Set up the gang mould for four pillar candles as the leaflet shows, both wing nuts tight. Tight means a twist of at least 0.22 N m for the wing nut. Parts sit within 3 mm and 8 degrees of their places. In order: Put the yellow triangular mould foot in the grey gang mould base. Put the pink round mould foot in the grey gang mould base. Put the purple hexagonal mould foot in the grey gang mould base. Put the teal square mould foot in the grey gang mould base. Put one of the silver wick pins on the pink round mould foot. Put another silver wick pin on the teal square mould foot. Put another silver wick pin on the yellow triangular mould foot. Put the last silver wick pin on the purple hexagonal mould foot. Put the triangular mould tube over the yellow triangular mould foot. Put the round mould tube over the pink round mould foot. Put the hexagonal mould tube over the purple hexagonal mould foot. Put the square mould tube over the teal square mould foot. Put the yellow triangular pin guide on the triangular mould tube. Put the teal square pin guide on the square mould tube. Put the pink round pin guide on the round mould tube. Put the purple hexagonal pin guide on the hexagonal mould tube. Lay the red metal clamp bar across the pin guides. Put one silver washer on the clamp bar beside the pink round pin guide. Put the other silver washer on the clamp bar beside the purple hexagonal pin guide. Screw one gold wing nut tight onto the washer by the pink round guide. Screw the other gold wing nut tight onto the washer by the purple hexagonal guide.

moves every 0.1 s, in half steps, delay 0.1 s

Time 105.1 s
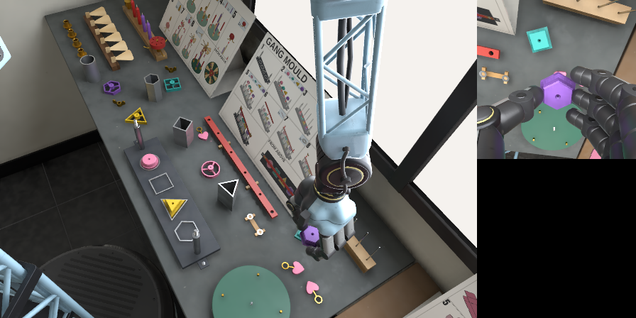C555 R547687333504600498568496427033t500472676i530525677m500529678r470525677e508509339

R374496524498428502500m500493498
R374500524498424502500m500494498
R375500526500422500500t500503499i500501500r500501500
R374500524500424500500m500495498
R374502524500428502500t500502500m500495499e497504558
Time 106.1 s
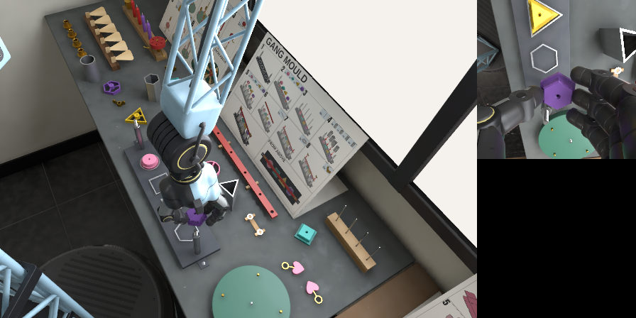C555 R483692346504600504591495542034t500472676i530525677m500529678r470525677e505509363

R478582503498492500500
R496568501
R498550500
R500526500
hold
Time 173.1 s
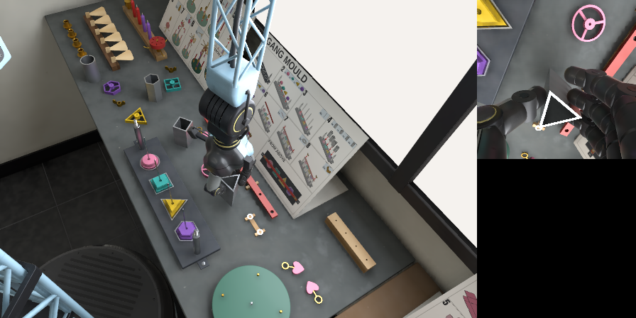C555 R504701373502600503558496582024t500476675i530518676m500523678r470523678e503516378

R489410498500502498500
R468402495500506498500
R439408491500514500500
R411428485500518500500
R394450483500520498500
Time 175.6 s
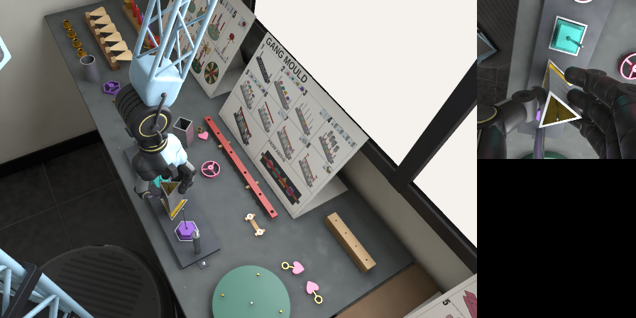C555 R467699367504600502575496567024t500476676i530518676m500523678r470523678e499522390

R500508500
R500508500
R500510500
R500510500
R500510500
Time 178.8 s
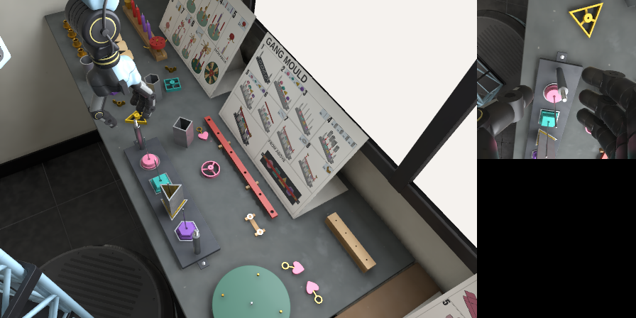C555 R434685419503600501580497560058t500459676i530539678m500539678r470540678e452503436

R429498612502504500500
R430498608502506500500
R433498603500506502500e394492538
R436500600500504502500
R440500598502504500500
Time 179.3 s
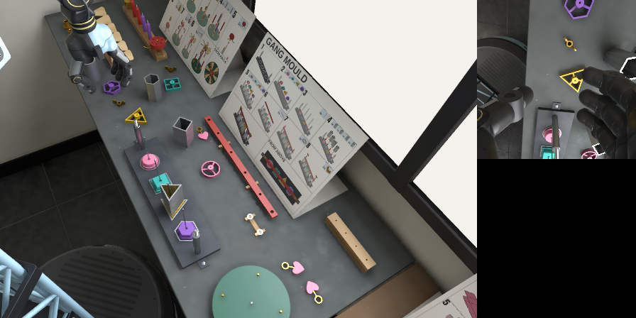C555 R416685448503600501583497556058t500459676i530539678m500539678r470540678e421500449

R441498591502504500500
R442498589500504500500
R444502588500504500500
R442504589e386522511
R445514584502502500500e404532509
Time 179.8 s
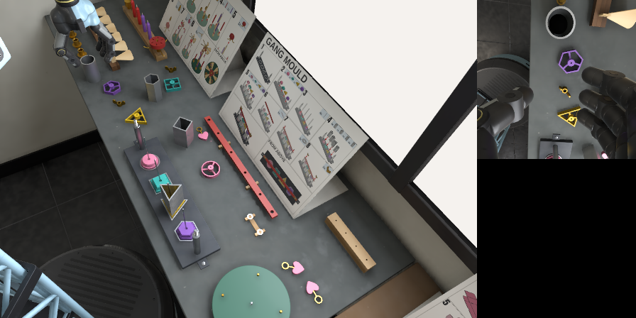C555 R401685472502600501585497553058t500459676i530539678m500539678r470540678e388503454

R452528576502502500500e416546511
R465542555
R483550526
R499538504
R503516497
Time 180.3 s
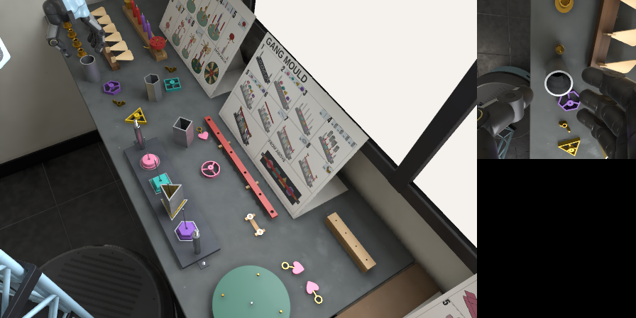C555 R391694486503600501585497552058t500459676i530539678m500539678r470540678e375513457

hold
hold
R500504500
R506526499
R508546498
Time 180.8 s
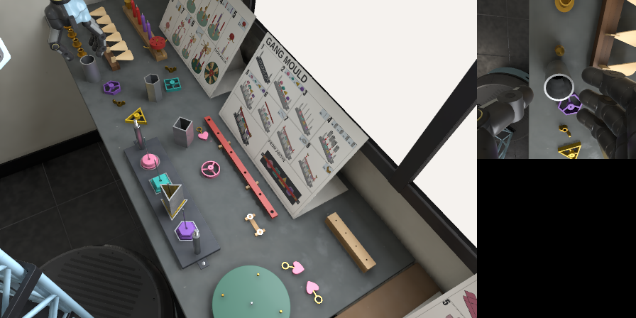C555 R392696486503600502585497552058t500459676i530539678m500539678r470540678e376515457

R508548498
R504534501
R502524498
R500516498
R500512500
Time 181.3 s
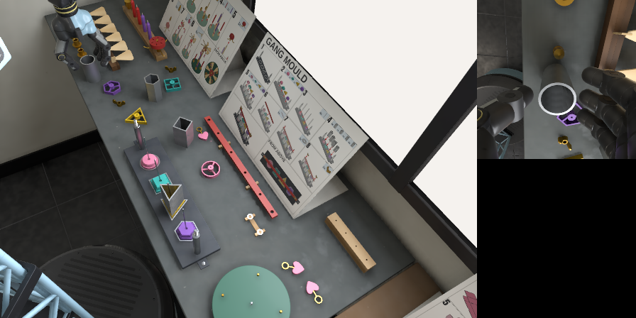C555 R393706486503600502585497552058t500459676i530539678m500539678r470540678e379525460

R500508500
hold
R500500500
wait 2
Rt500503500i500497500m500497500r500497500
Rt500505500i500495500m500496500r500493500
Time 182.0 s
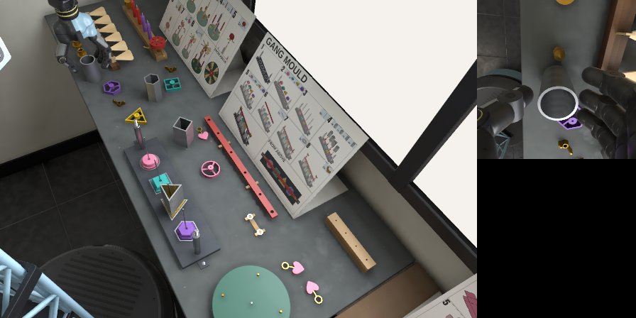C555 R393708486503600502585497552058t500459676i530539678m500539678r470540678e380526460

Rm500496500r500495500
Rt500505500i500495500m500496500r500495500
Rt500505500i500496500m500496500r500495500
Rt500505500i500496500m500496500
Rt500501500i500500501m500499500r500500501
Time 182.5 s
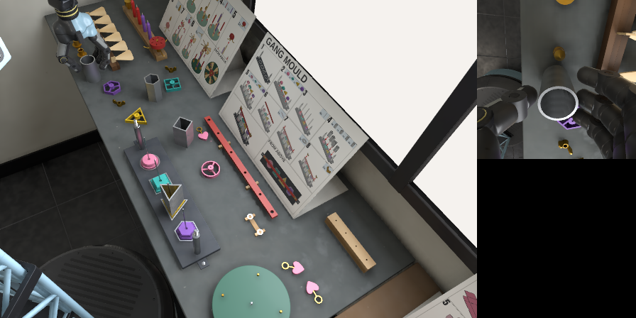C555 R393708486503600502585497552045t500465676i530532678m500534678r470532678e380526460

Rt500505499i500498500m500497500r500498500
Rt500511497i500495499m500494499r500496499
Rt500514496i500493498m500493498r500493498
R500498502t500511497r500496498
R500494502t500508498m500491498r500497499
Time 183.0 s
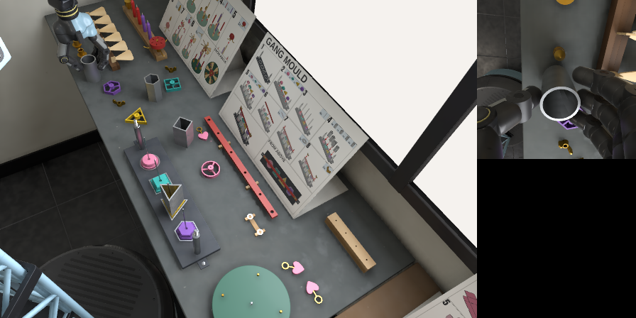C555 R393708486503600502585497552041t500471675i530526677m500535678r470527677e380526460

R500488500t500504500m500491499r500499501
R500480498t500501500i500501501m500492499r500501501
R500476500t500501500i500502501m500493499r500502501
R500474500t500501500i500503501m500494499r500502500
R502480500t500501500r500503501
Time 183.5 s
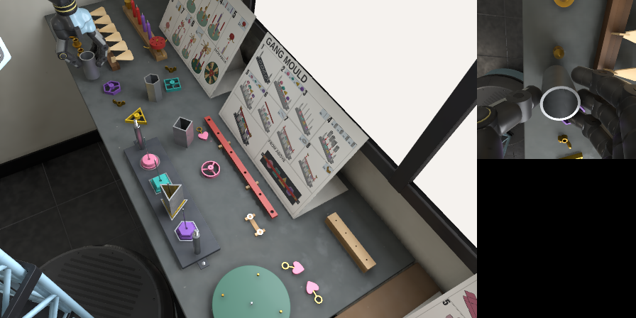C555 R393704486503600502585497552042t500469675i530526677m500535678r470526677e379522459

Rt500499500m500495499
Ri500502500
R500500500m500496499
hold
R500486500t500503499i500499500m500496499
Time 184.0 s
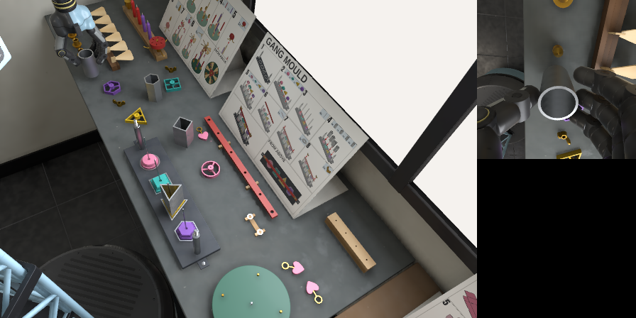C555 R393702486503600502585497552043t500467676i530529677m500533678r470529678e379520459

R500466500t500505499m500495499r500499499
R502436498i500498500
R504410491
R518402471
R537412445498502500500t500503499m500496499
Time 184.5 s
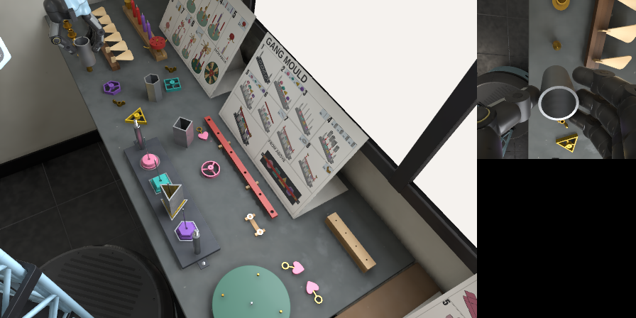C555 R394684483503600502585496552042t500468676i530527677m500533678r470527677e379503454

R554432422i500501500r500501500
R563452408500502500500t500502500r500501501
R566470401t500501500
R562482404m500495499
R561490408t500502500m500496500
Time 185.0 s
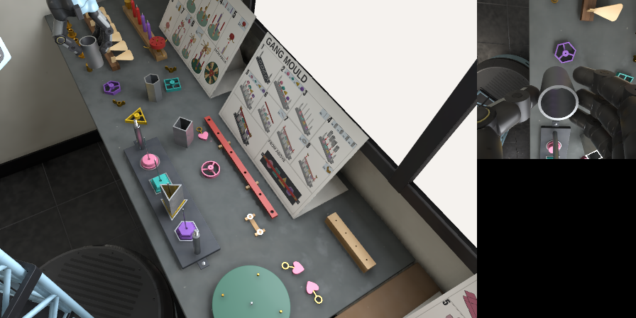C555 R408673463503600503586496551043t500467676i530528677m500533678r470529678e398489448

R563492406500502502500e616488470
R566492401e617492463
R569492396t500502499i500501500m500497499r500501500e621494456
R569492394500502500500
R569492396
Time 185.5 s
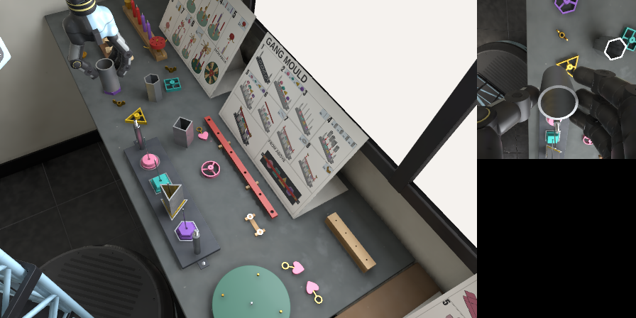C555 R425670437503600504586496551043t500467676i530528678m500533679r470529678e429486438

R569492394t500501500
R570492394t500503499
R569494396500502500500t500504499i500499500m500496499r500499499
R569502398t500505499
R561520406m500495499r500499500
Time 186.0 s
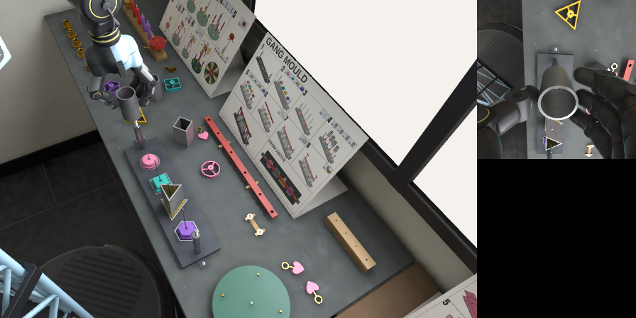C555 R443669410503600504587496550043t500467676i530529678m500533678r470529678e458486421

R536556443i500499500r500499500
R512586479t500503499m500496499
R500596500
R498588502t500502499i500501500r500501500
R500568498t500501500m500496499
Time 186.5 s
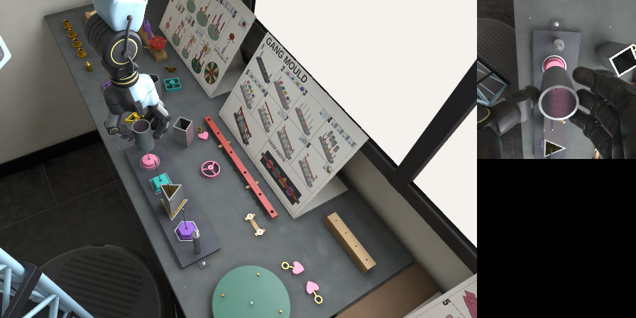C555 R450687400502600504587496549042t500468676i530528677m500533678r470528678e476504416

R500550498
R500528502t500503500m500495499
R498510500t500505499i500499500r500499500
hold
Rt500504499m500496499
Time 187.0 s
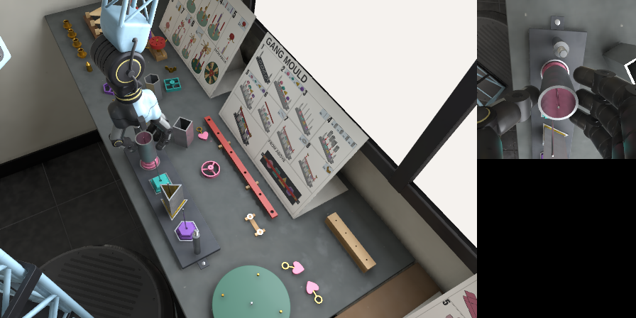C555 R450696399503600504587496549042t500468676i530528678m500533678r470528678e479517419

Rt500502499i500501500r500501500
R502504500502500502500m500497499
R502508498503500503500t500501500
R503510497m500496499
R502508500t500504499i500499500m500495499r500499500
